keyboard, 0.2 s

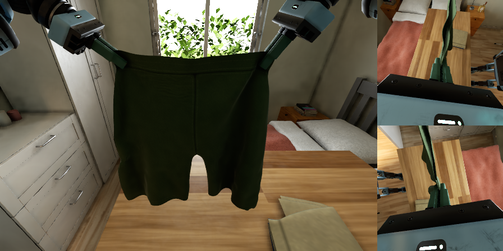R 179 62 409, -46 87 16, 0 -18 98, 3. L -159 61 409, 75 65 12, 0 17 -98, 3. Base. Head 0 30. Camera 628, 0 50 87, 100 0 0

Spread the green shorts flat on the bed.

R> f13 s3 x3 L> a1 f14 s3 x3
